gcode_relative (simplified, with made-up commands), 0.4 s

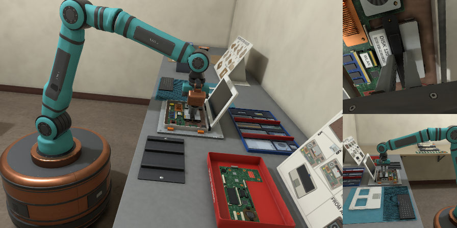R 461 607 29, 0 0 -100, 36 93 0, 13. Camera 1367 155 478, -84 33 -43, 32 94 9

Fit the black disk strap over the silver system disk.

G91 G1 X-0.3 Y0.1 Z-1.2 A0.0 B0.0 C0.0 S8.7
